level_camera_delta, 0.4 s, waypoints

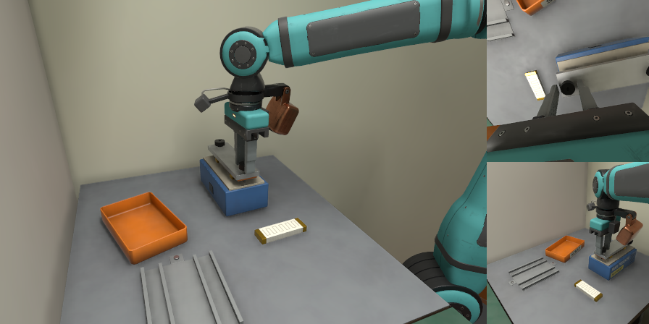R 4 286 619, 0 100 0, -42 0 91, 36. Camera 402, 0 42 91, 100 0 0

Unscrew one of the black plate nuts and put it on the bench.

R500500500500542500500
